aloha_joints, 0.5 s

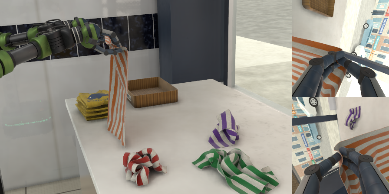R joints -33 -33 133 -97 -35 -86, 453 -131 402, 88 1 -48, -48 7 -88, 0, tips 0 -5 146, 12 5 148, -12 5 147. L joints -35 -33 133 -96 -38 -87, 450 131 403, 88 1 -48, 48 7 88, 0, tips 0 2 144, 12 1 146, -12 -4 148. Torso joints 841. Base. Camera 143 -1486 644, 28 91 -30, 95 -30 -5
[-0.610, -0.578, 2.314, -1.681, -0.657, -1.525, 0.00, 0.000, 0.002, 0.144, 0.012, 0.001, 0.146, -0.012, -0.004, 0.148, -0.575, -0.579, 2.314, -1.684, -0.602, -1.508, 0.00, 0.000, -0.005, 0.146, 0.012, 0.005, 0.148, -0.012, 0.005, 0.147, 0.841, 0.000, 0.000, 0.000]

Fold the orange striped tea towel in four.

[-0.420, -0.380, 2.202, -1.273, -0.500, -1.891, 0.00, 0.000, -0.019, 0.130, 0.012, 0.018, 0.136, -0.012, 0.019, 0.136, -0.396, -0.377, 2.204, -1.218, -0.454, -1.941, 0.00, 0.000, 0.020, 0.130, 0.012, -0.019, 0.136, -0.012, -0.015, 0.136, 0.841, 0.000, 0.000, 0.000]
